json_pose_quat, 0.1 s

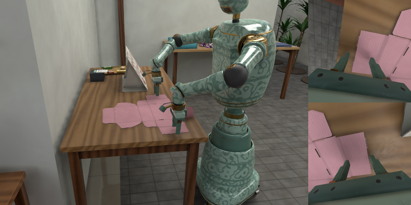R 475 -243 28, -1 10 -99, 6 -99 -10, 61. L 444 266 26, 1 -9 -100, 5 -99 9, 60. Base. Camera 702 1339 641, -12 -91 -40, -99 13 1
{"right": {"position": [0.475, -0.243, 0.028], "rotation": [0.051, -0.998, -0.031, 0.004], "gripper": 0.061}, "left": {"position": [0.444, 0.266, 0.026], "rotation": [0.045, 0.999, 0.027, 0.004], "gripper": 0.060}, "base": [0.000, 0.000, 0.000]}

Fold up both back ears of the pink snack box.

{"right": {"position": [0.478, -0.249, 0.021], "rotation": [0.055, -0.998, -0.027, 0.004]}, "left": {"position": [0.448, 0.260, 0.020], "rotation": [0.046, 0.999, 0.023, 0.002]}}
